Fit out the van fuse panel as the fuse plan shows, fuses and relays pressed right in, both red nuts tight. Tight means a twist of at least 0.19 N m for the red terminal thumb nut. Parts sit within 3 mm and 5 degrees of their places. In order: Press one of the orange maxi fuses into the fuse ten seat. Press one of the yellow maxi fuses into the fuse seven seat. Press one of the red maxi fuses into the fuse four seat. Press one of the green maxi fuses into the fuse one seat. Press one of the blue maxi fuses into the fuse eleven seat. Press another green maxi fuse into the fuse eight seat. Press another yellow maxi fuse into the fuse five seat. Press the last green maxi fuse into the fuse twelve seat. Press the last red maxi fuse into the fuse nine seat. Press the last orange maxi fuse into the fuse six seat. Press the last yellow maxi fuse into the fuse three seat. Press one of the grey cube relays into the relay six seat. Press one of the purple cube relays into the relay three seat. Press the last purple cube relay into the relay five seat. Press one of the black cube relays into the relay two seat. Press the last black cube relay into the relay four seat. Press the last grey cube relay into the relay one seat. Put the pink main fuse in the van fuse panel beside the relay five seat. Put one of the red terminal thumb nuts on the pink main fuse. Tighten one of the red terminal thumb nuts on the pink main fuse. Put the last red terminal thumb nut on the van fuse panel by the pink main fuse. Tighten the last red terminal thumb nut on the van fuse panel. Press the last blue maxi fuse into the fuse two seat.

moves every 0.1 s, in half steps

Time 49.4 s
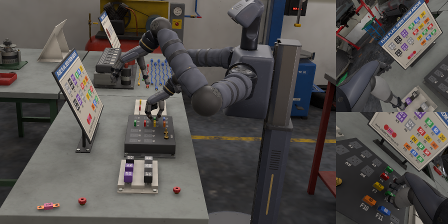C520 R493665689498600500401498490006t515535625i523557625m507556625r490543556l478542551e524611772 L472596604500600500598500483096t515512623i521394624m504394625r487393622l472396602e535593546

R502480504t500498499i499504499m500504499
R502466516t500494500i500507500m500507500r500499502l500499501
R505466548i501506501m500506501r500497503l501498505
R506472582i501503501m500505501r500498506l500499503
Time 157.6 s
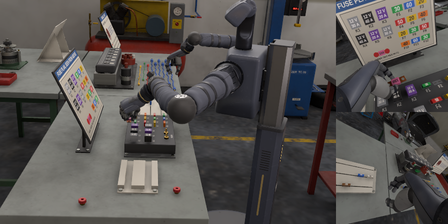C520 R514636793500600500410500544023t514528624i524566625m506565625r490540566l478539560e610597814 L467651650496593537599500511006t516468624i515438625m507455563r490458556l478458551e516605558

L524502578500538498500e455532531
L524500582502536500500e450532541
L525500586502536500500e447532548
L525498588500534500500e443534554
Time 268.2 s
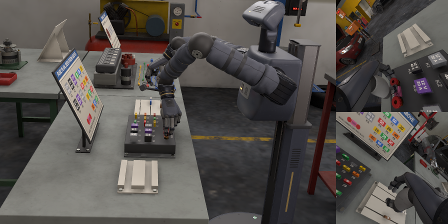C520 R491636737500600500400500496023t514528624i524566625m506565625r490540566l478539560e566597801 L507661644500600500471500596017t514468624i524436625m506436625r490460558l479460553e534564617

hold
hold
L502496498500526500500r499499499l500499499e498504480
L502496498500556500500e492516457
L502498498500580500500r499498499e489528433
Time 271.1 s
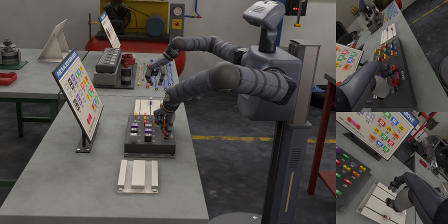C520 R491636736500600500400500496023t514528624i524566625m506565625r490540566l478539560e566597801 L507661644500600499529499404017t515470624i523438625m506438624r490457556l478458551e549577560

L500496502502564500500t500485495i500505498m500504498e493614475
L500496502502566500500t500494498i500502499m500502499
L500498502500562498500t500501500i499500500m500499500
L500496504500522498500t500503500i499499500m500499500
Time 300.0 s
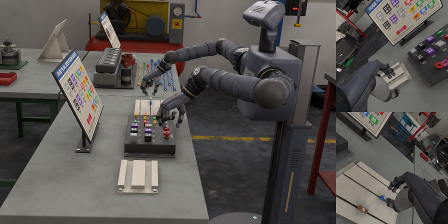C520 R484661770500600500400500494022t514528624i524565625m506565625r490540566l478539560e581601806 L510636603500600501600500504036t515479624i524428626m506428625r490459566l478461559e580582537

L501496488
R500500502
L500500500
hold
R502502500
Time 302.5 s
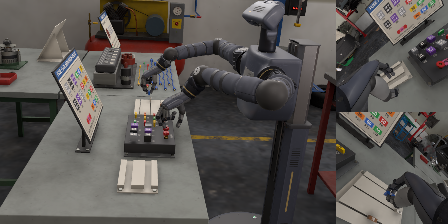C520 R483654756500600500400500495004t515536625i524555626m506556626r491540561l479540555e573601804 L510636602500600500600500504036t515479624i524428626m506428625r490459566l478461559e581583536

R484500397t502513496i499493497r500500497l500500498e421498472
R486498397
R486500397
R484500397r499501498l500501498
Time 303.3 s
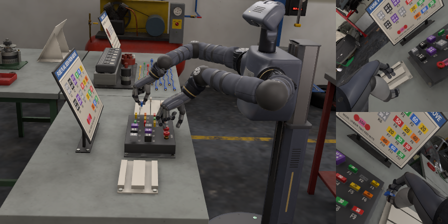C520 R475654711500600500400500495004t515536625i524555626m506556626r490541557l478541551e539603784 L510636602500600500600500504036t515479624i524428626m506428625r490459566l478461559e581583536

R484500403e436496428
R487502411
R489510427
R492518444
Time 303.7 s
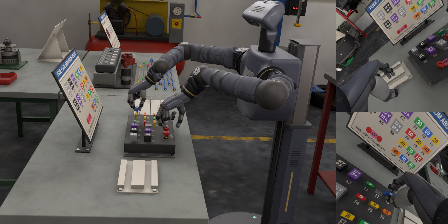C520 R472655693500600500400500495004t515536625i524555626m506556626r490542556l478542551e526603769 L510636602500600500600500504036t515479624i524428626m506428625r490459566l478461559e581583536

R497520468
R499518488
R500516498
R500510500
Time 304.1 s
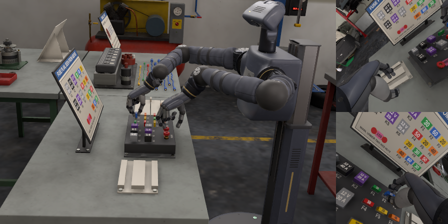C520 R471659687500600500400500495004t515536625i524555626m506556626r490542556l478542551e524605765 L510636602500600500600500504036t515479624i524428626m506428625r490459566l478461559e581583536

R500504500
hold
hold
R498506504500506500500
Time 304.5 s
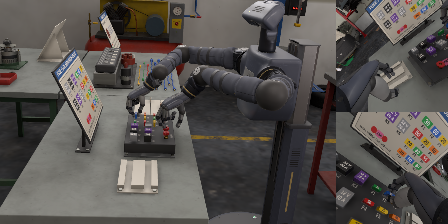C520 R471660687500600500400500495004t515536625i524555626m506556626r490542556l478542551e524605765 L510636602500600500600500504036t515479624i524428626m506428625r490459566l478461559e581583536

R495512507500512500500
R496514504
R498514500
R500510500
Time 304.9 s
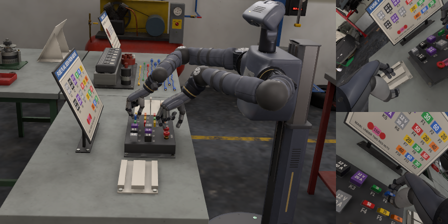C520 R470662688500600500400500501004t515536625i524555626m506556626r490542556l478542551e524606764 L510636602500600500600500504036t515479624i524428626m506428625r490459566l478461559e581583536

hold
Rt503513496m500494497
hold
R500506500t503517494i498491497m500492496
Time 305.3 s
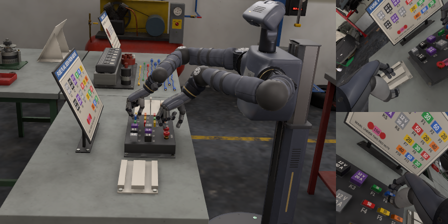C520 R470663688500600500400500500004t515536625i524555626m506555625r490542556l478542551e524607764 L510636602500600500600500504036t515479624i524428626m506428625r490459566l478461559e581583536

R502512500t504526489i497487495m500488494r500500501l500499501
R502520500t505532485i496483493m499485492
R500524500500502498500r500501500
R500526500l500501499
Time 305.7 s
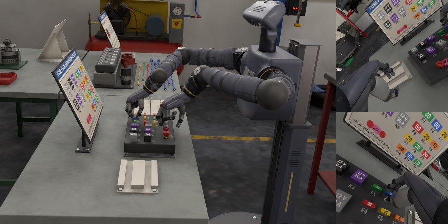C520 R470664688499600499400499501003t515536624i527553626m505555625r490543557l478541552e524607764 L510636602500600500600500504036t515479624i524428626m506428625r490459566l478461559e581583536

R502528500
R502528500
R502524500
Rt504532485i493486494
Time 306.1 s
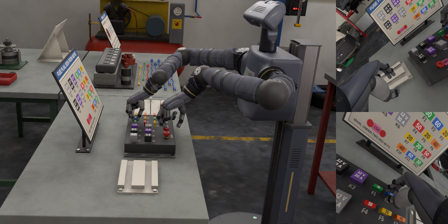C520 R470665688499600499400499502003t515536625i527553625m504554625r490543556l478542551e524608764 L510636602500600500600500504036t515479624i524428626m506428625r490459566l478461559e581583536

hold
hold
R502510500t503525490i497489495m501489495
R500500502t501508497i500496498m501496498
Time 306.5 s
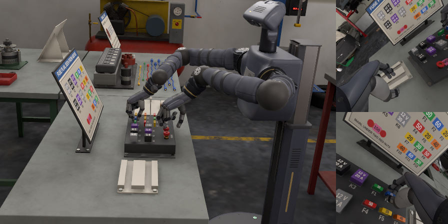C520 R470665688500600499400500502003t514536624i525554626m505555625r490543556l478542551e524608764 L510636602500600500600500504036t515479624i524428626m506428625r490459566l478461559e581583536

R500498500t500499500i501500500m500500499
R502494500t500498500i500502500m499502500
R502482500t500497500i500503500m499503500
R502466500t500496500i500504500m499504500
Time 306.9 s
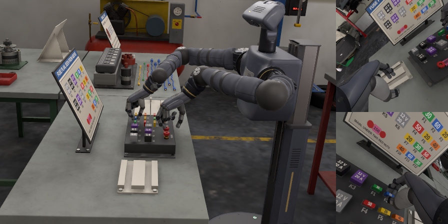C520 R470662688500600500400500501009t514533624i525557626m505558625r490543556l478542551e524607764 L510636602500600500600500504036t515479624i524428626m506428625r490459566l478461559e581583536

R503442506t500493500i499511500m500508500r500498503l501498503
R508426517t501496500i499509500m501507500r500499503l501497505
R516426541500498500500r500498506l500499503
R527438564i499501500m501501500r500499503l500499505
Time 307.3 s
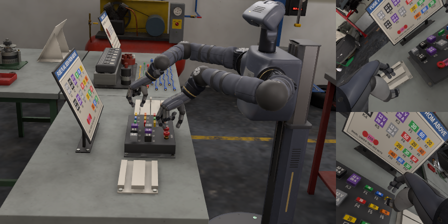C520 R472649692500600500400500501022t515528624i524566626m505565625r490542560l478540555e526600769 L510636602500600500600500504036t515479624i524428626m506428625r490459566l478461559e581583536

R534456581500496500500m501500500
R537472589m501500500r500500502l501499504
R537480591500496500500
R537480591r500500502
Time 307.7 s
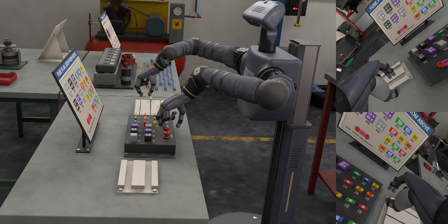C520 R481641713499600499400499498022t515528624i524566626m506565625r490541563l479539559e540598785 L510636602500600500600500504036t515479624i524428626m506428625r490459566l478461559e581583536

R537480591502496498500r500500502
R537482587
R532484575500498500500r500500502
R524486562500498500500r500499501
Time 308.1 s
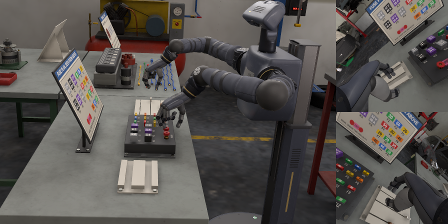C520 R489638731500600500400500496022t515528624i524566626m506565625r490541566l479539559e558598798 L510636602500600500600500504036t515479624i524428626m506428625r490459566l478461559e581583536

R516492543
R511494527
hold
hold
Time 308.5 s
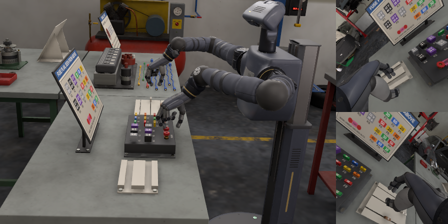C520 R491636736500600500400500495022t515528624i524566626m506565625r490540566l479539559e565598801 L510636602500600500600500504036t515479624i524428626m506428625r490459566l478461559e581583536

R500500500
hold
L500500500
hold
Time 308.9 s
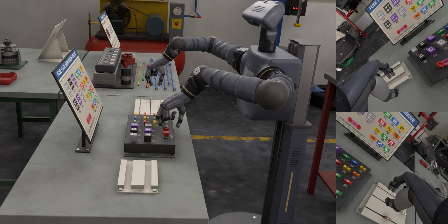C520 R491636736500600500400500496022t515528624i524566626m506565625r490540566l479539559e565598801 L510636602500600500600500504036t515479624i524428626m506428625r490459566l478461559e581583536

hold
hold
hold
hold
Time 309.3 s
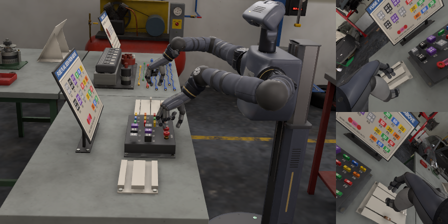C520 R491636736500600500400500496022t515528624i524566626m506565625r490540566l479539559e565598801 L510636602500600500600500504036t515479624i524428626m506428625r490459566l478461559e581583536

done
